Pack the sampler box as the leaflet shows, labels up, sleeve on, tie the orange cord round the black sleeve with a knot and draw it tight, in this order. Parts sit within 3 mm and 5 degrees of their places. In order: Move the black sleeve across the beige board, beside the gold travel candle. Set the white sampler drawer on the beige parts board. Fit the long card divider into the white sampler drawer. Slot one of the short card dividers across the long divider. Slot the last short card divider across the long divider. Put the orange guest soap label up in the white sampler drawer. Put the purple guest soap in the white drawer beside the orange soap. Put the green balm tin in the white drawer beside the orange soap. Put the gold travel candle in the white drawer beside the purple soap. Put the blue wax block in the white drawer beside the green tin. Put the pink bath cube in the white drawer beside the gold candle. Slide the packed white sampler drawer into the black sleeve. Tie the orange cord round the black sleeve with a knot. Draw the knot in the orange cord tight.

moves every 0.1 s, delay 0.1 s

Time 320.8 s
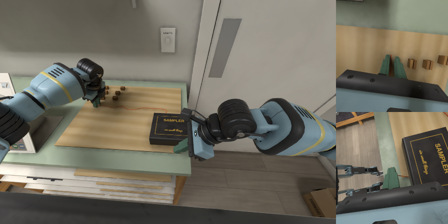C547 R503601304441581504507500600000e610567285 L401617377470595506520500598014e391563301 E504547

L500501500
hold
hold
hold
hold
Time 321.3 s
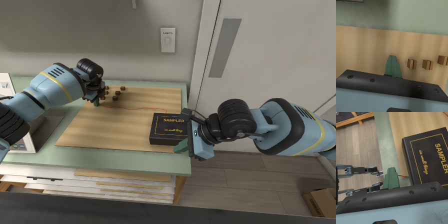C547 R503601304441581504507500600000e610567285 L401617377470595506520500598000e391563301 E504547

hold
hold
hold
hold
L500496500
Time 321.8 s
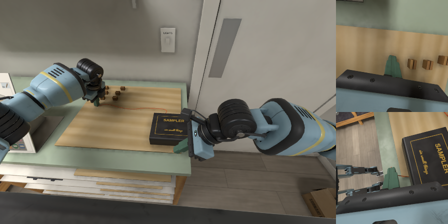C547 R503601304441581504507500600000e610567285 L401617377470595506520500598000e391563301 E504547

L500491501500502501500
L499488503500511501500
L500488505500522500500
L501492507500533500500
L501497509500541501500
